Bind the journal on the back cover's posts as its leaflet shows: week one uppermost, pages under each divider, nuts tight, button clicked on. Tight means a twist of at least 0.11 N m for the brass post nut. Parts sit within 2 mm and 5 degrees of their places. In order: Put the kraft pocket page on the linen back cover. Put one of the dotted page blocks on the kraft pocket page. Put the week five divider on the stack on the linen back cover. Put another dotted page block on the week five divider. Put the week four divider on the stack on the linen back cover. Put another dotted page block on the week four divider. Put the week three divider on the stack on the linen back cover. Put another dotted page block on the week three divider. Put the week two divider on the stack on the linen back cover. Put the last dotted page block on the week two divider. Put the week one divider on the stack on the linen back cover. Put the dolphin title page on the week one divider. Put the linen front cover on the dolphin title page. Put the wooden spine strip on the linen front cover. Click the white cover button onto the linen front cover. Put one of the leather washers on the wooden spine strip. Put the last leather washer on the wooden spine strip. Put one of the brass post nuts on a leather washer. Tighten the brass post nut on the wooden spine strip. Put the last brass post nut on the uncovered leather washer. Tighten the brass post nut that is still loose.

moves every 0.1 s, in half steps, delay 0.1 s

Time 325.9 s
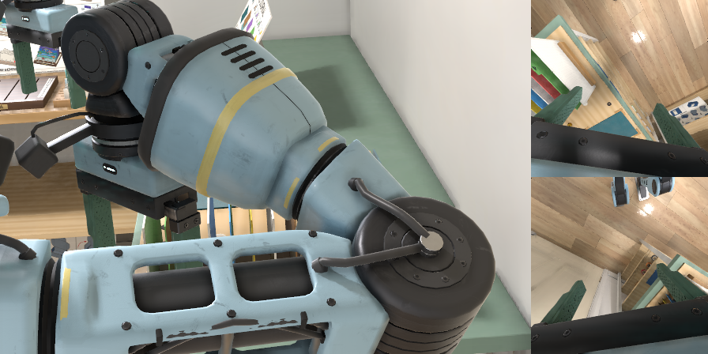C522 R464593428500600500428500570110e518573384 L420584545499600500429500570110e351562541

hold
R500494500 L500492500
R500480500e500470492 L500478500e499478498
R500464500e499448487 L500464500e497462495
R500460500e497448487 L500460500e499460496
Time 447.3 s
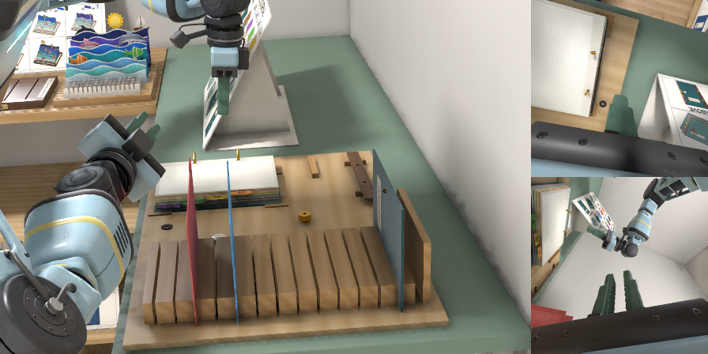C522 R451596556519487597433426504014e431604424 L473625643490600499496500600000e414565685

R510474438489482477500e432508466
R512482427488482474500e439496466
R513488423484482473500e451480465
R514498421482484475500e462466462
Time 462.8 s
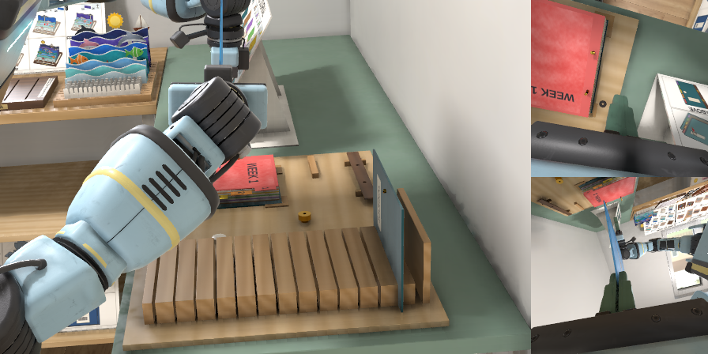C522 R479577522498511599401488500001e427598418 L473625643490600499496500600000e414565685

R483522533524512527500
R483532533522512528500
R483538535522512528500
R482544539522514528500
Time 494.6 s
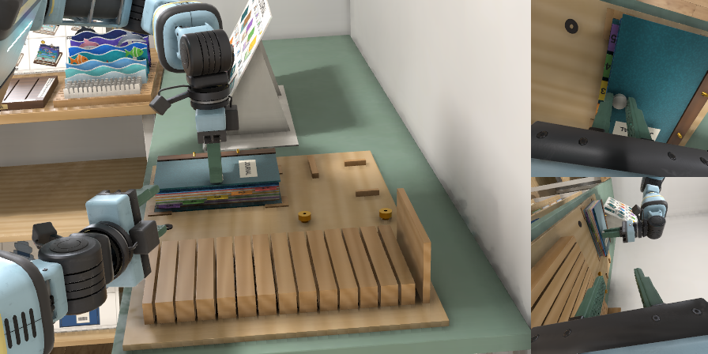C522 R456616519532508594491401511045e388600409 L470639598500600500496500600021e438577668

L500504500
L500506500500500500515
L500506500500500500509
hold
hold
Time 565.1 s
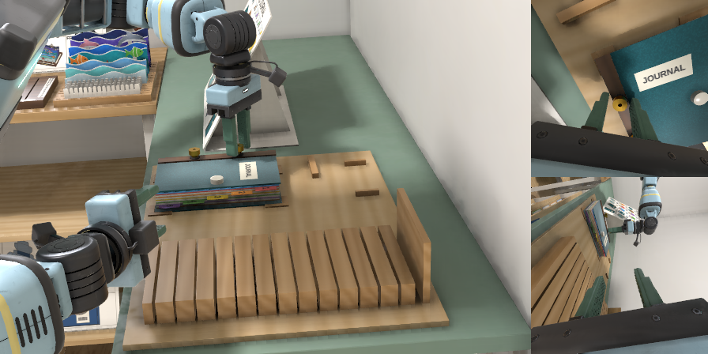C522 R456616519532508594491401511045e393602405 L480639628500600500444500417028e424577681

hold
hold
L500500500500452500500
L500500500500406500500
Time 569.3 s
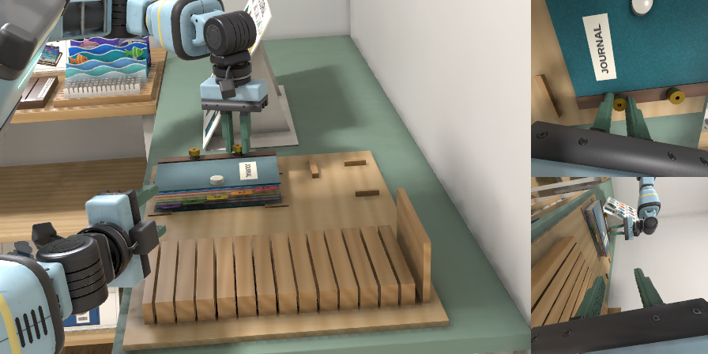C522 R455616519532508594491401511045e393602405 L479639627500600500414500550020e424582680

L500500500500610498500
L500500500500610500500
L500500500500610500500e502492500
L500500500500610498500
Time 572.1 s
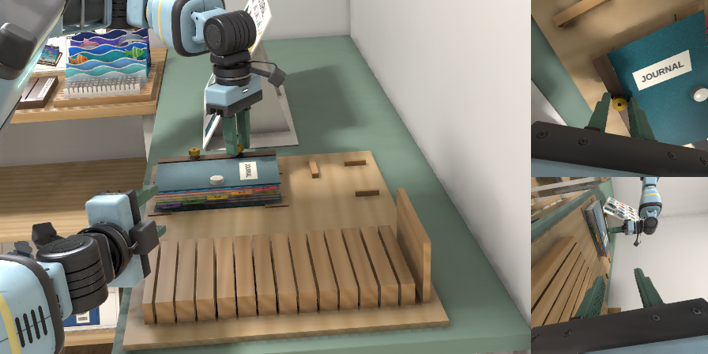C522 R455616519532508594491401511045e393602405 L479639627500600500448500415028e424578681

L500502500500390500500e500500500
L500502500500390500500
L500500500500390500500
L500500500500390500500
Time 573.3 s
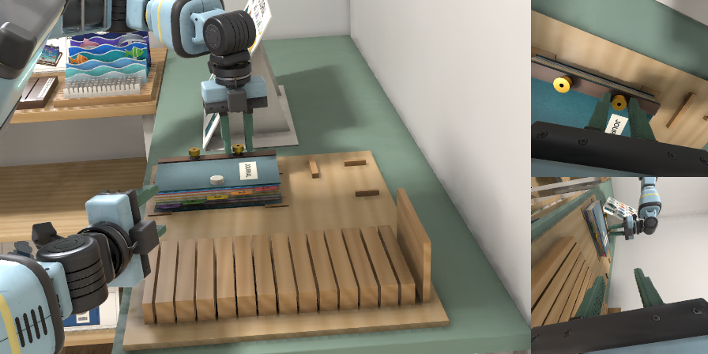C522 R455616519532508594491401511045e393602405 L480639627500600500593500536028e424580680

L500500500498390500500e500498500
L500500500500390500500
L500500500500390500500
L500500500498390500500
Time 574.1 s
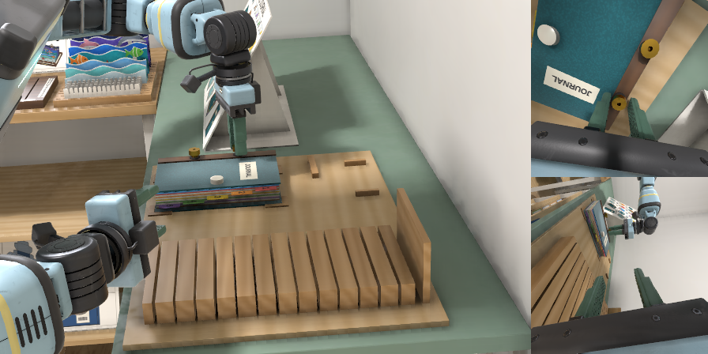C522 R455616519532508594491401511045e393602405 L480639628500600500455500589028e424581680

L498500500500390502500
L500502500500390500500
L500502500500390500500e498502501
L500500500498398500500
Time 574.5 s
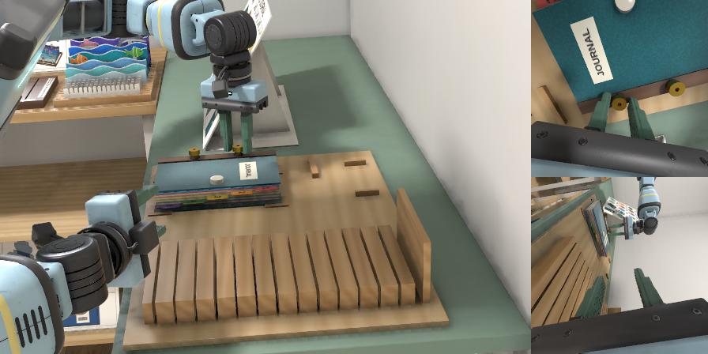C522 R456616519532508594491401511045e393602405 L479639628500600500403500526028e424582680

L500498500500436500500
L500500500500476500500
hold
L500500500500502500472
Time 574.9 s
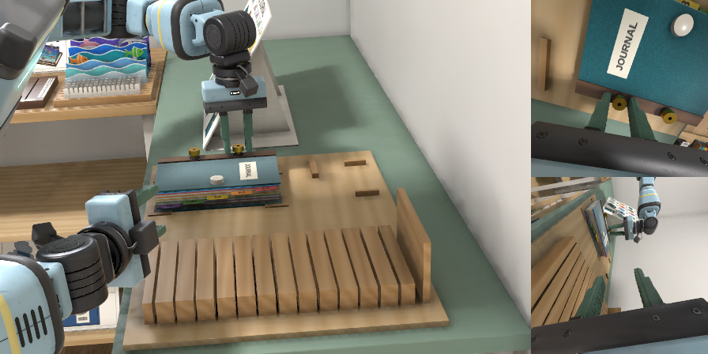C522 R456616519532508594491401511045e393602405 L479639628500600500401500487028e423582680

L500500500500502500500
hold
hold
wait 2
L500500500500546500500
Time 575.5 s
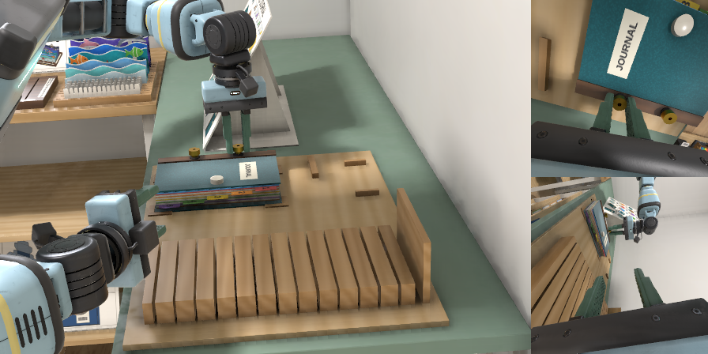C522 R455616519532508594491401511045e393602405 L479639628500600500401500487019e423582680

L500500500500592500500
L500500500500608500500e502492500
L500500500500610500500
L500500500500610498500
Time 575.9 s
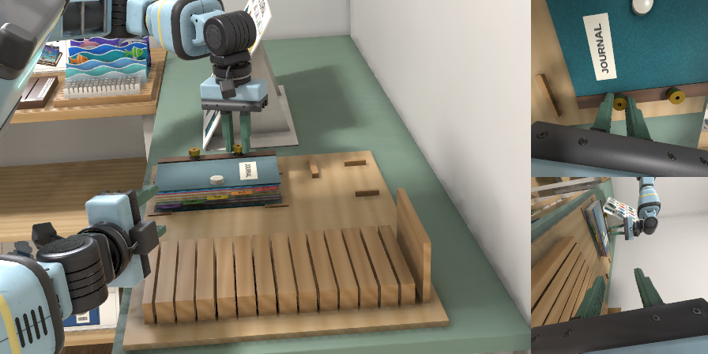C522 R455616519532508594491401511045e393602405 L479639628500600500413500550019e424582680

L500500500500610498500
L500500500500610500500e502492500
L500500500500610500500
L500500500500610498500
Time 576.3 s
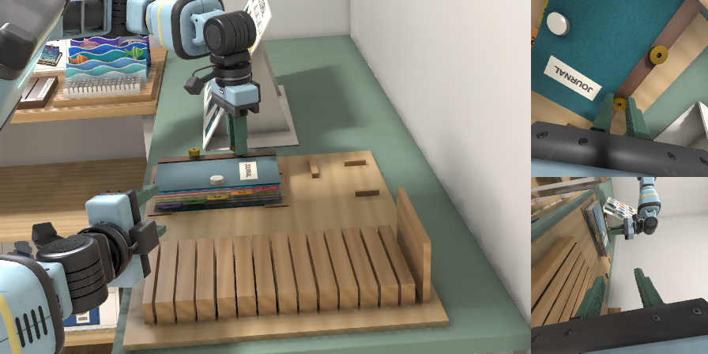C522 R455616519532508594491401511045e393602405 L479639627500600500479500598019e424581681

L500500500500610498500
L500500500500610500500
L500500500502610500500e502492500
L500500500502612499500
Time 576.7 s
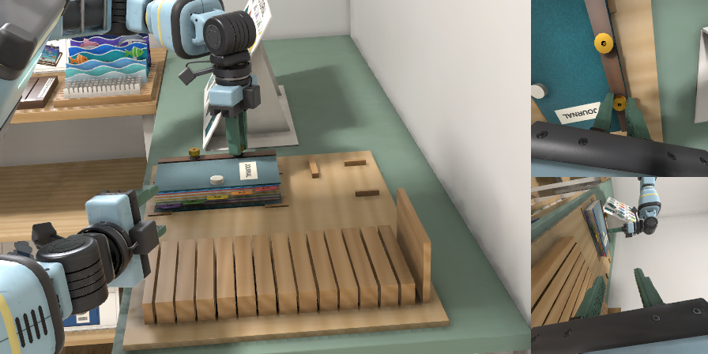C522 R455616519532508594491401511045e393602405 L479639627500600500558501581019e424580680

L500500500500610500500
L500500500500610500500
L500500500500610498500e500490502
L500500500500610498500
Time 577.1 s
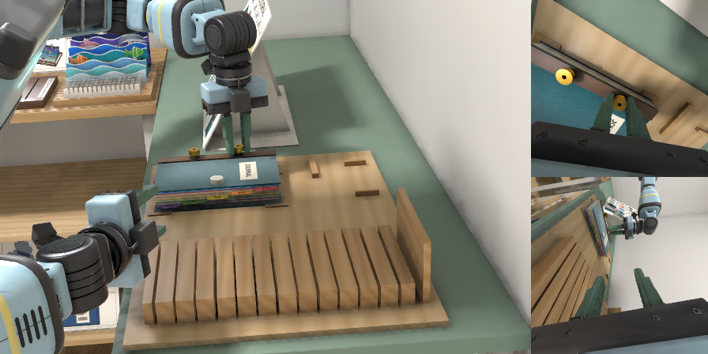C522 R455616519532508594491401511045e393602405 L479639627500600500599500511019e424579681

L500500500500610498500
L500500500500610498500
L502498500500610498500
L502498500500610498500
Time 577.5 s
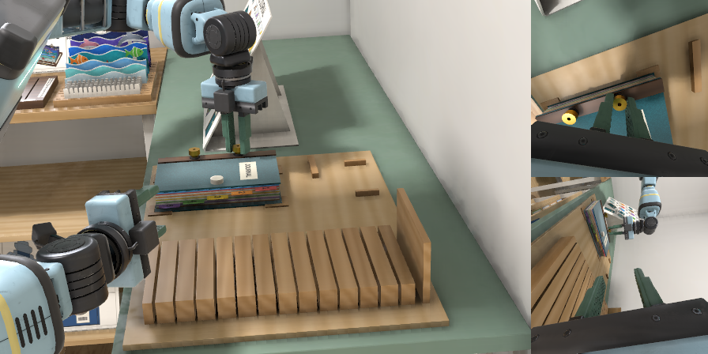C522 R455616519532508594491401511045e393602405 L479639627500600500575500434019e424579681

L502498500500610498500e500490502
L502498500500612498500
L502498500500610498500
L502498500500610498500
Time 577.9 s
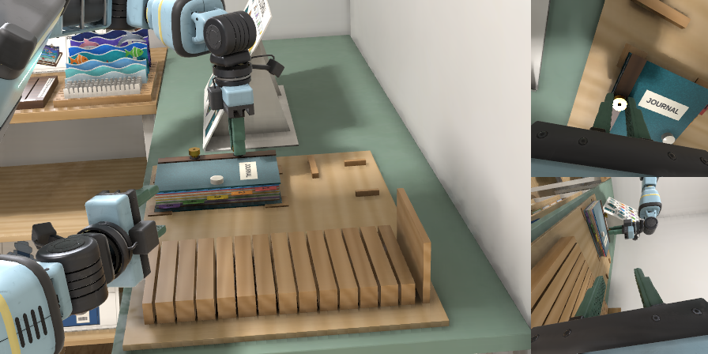C522 R455616519532508594491401511045e393602405 L479639627499600500501500400019e424578681

L502498500500604498515
L500498500500564500509
L500498500500522500500
hold
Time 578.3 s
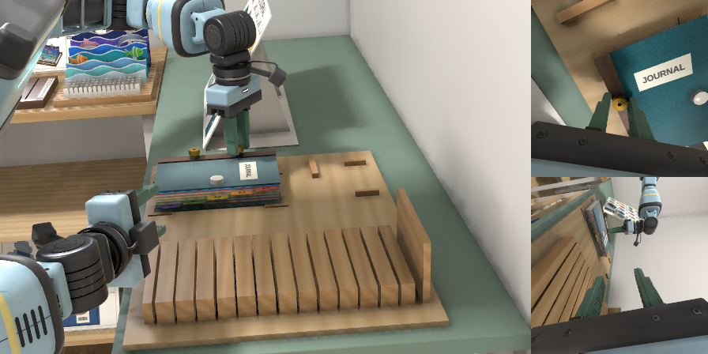C522 R455616519532508594491401511045e393602405 L479638628500600500445500417028e424578681

hold
hold
L500502500500454500500e500492502
L500500500500408500500
L500500500500392500500
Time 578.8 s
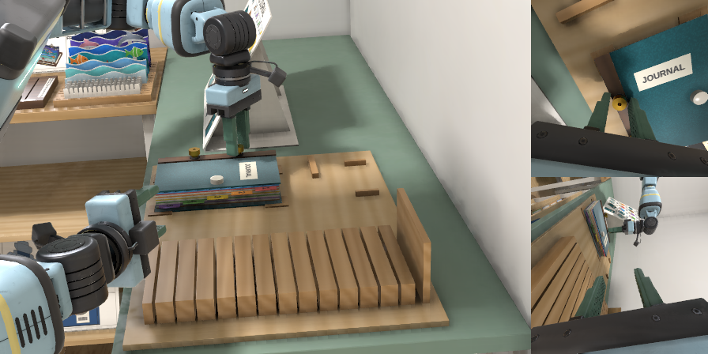C522 R455616519532508594491401511045e393602405 L479639628500600500465500406028e424577681

L500500500500392500500
L500500500500390500500
L500500500498390500500
L500500500498392500500e498498501
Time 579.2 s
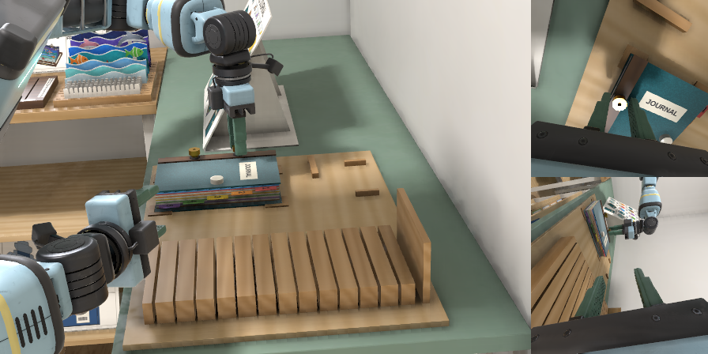C522 R455616519532508594491401511045e393602405 L479639627500600500545500411028e424579681

L500500500500392502500
L500500500500390502500
L500502500500390500500
L500500500500390500500e500500500
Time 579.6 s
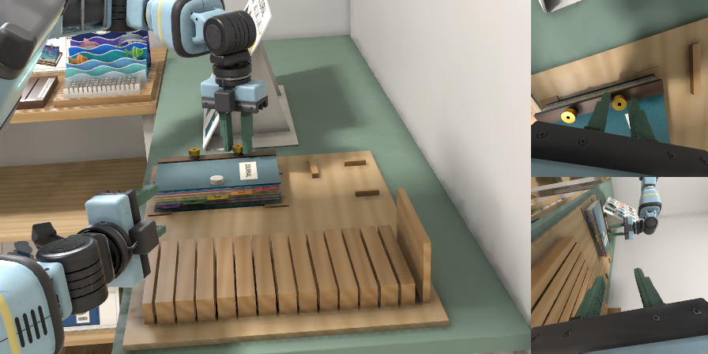C522 R456616519532508594491401511045e393602405 L480639628500600500596500473028e424580681

L500500500500392502500
L500500500500392500500
L500500500500392500500
L500500500498390500500e500500500
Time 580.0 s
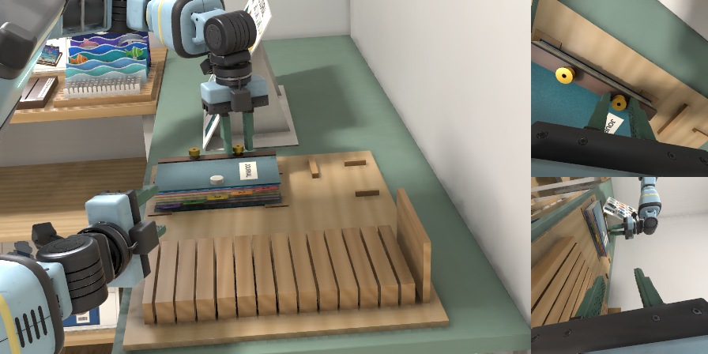C522 R456616519532508594491401511045e393602405 L479639627500600500585500552028e424580680

L500500500498390500500
L500500500500392502500
L500500500500392502500
L500500500500390500500e500500500
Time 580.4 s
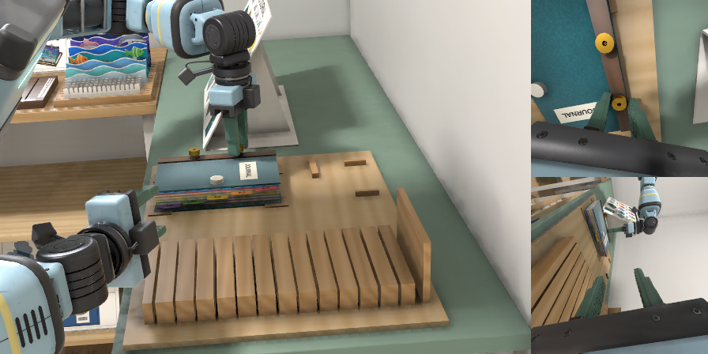C522 R455616519532508594491401511045e393602404 L480639627500600500519500598028e424581680

L500500500500390500500
L500500500498392500500
L500500500498392500500
L500500500500392500500e500500500
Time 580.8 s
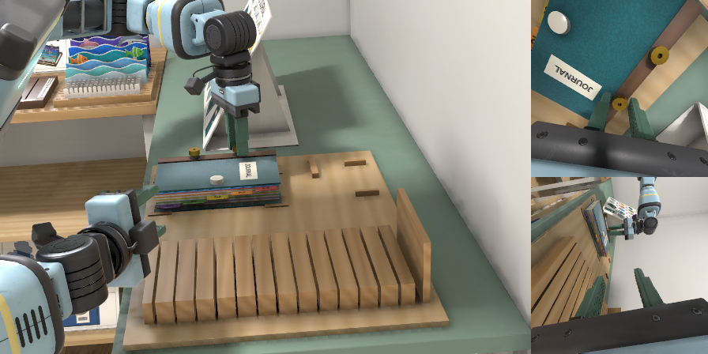C522 R456616519532508594491401511045e393602405 L480639627500600500441500580028e423582680

L500500500500398502500
L500500500500436500500
L500500500500478500500
L500500500
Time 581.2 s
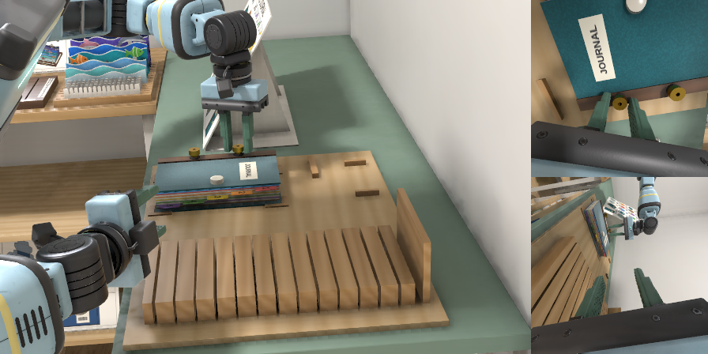C522 R456616519532508594491401511045e393602405 L479639627500600500406500534028e424582680

L500500500500500500472
hold
hold
hold
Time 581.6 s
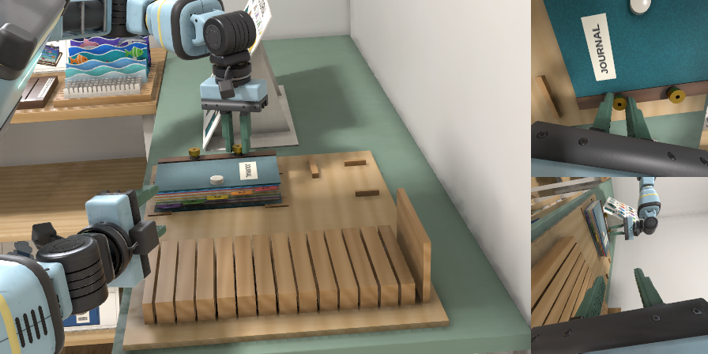C522 R455616519532508594491401511045e393602405 L479639628500600500406500533020e424582680

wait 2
L500500500500548500500
L500500500500594500500
L500500500500608500500e500492502
L500500500500608500500
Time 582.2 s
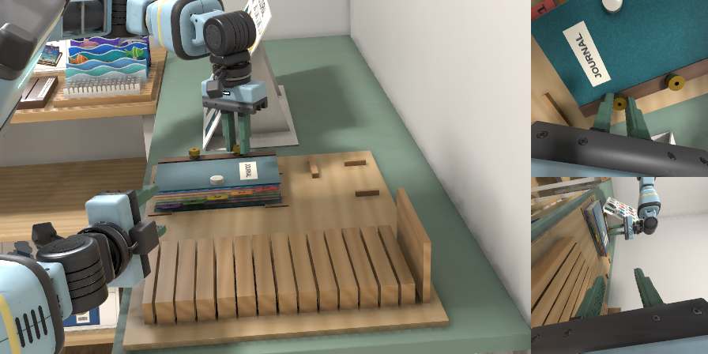C522 R455616519532508594491401511045e393602405 L479639628500600500430500571020e424581680

L500500500500610500500
L500500500500612498500
L500500500500610498500e500490502
L500500500500610498500
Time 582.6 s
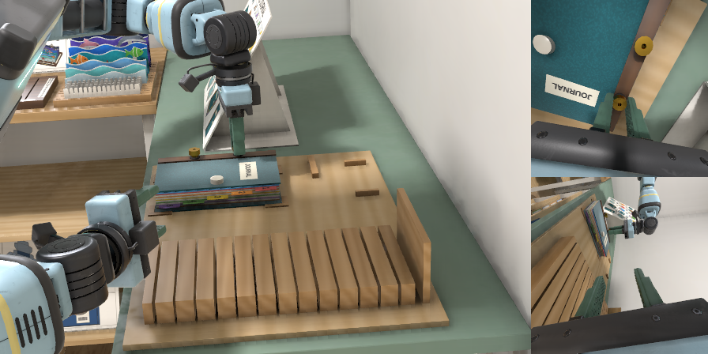C522 R456616519532508594491401511045e393602405 L479639627500600500506500600020e424580681

L500500500500610500500
L500500500502610500500
L500500500502610499500
L500500500500612498500
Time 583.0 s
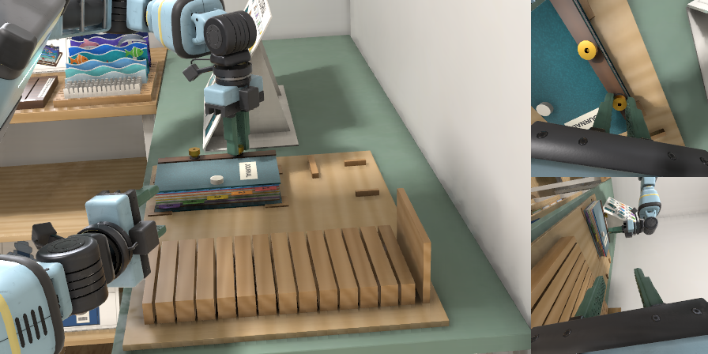C522 R455616519532508594491401511045e393602405 L479639627499600500577501563020e424580680

L500500500500612498500e500492502
L500500500500610498500
L500500500500610498500
L500498500500610498500
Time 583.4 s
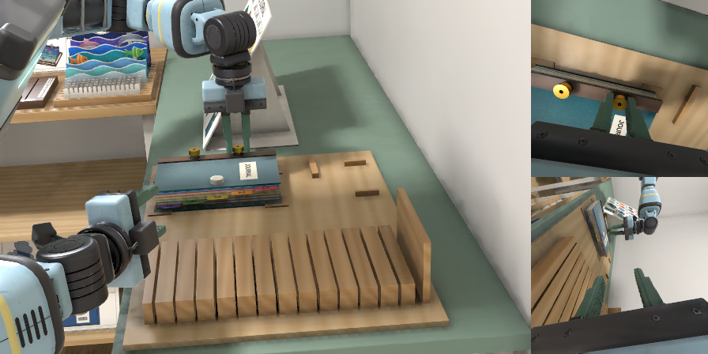C522 R455616519532508594491401511045e393602405 L479639627500600500599500484020e424579681

L500498500500610498500e502492499
L500498500500610498500
L502498500500610498500
L500500500500604500500
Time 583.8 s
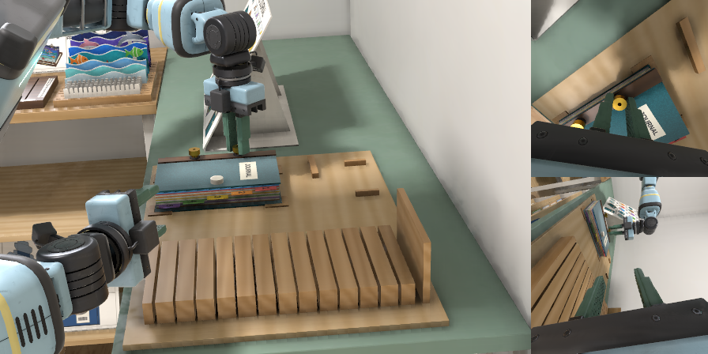C522 R456616519532508594491401511045e393602405 L479639627500600500555500417020e424578681

L500500500500564500500
L500500500500524500500
hold
hold
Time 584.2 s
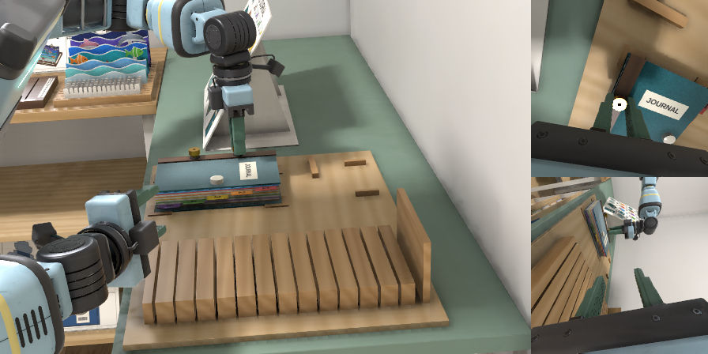C522 R455616519532508594491401511045e393602405 L480639627500600500520500402019e424579681

L500500500500532500500
L500500500500556500500
L500500500500540500500
hold
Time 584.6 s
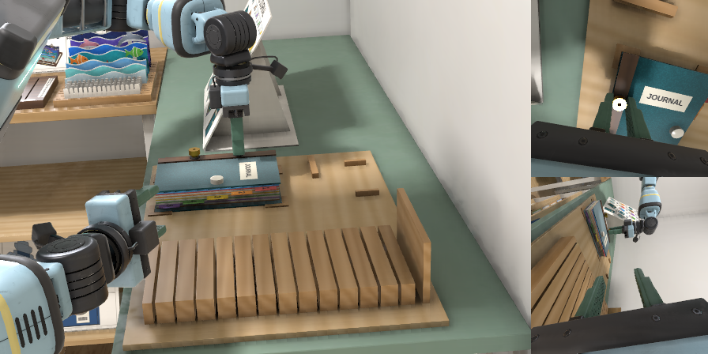C522 R455616519532508594491401511045e393602405 L480639627500600500496500400020e424579681

L500500500500504500500
Le500492502
hold
hold
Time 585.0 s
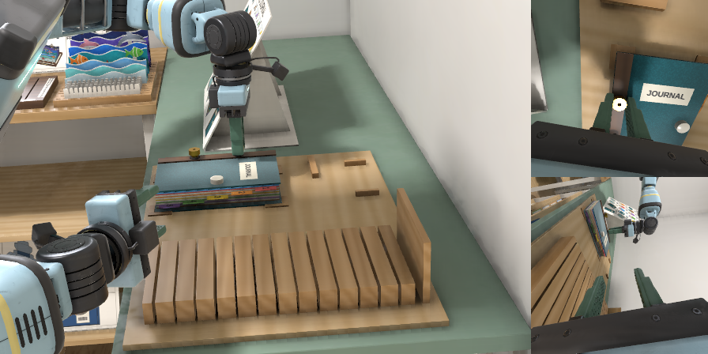C522 R455616519532508594491401511045e393602405 L480639627500600500493500400020e424578681

L500500500500500500514
L500500500500500500512
hold
hold
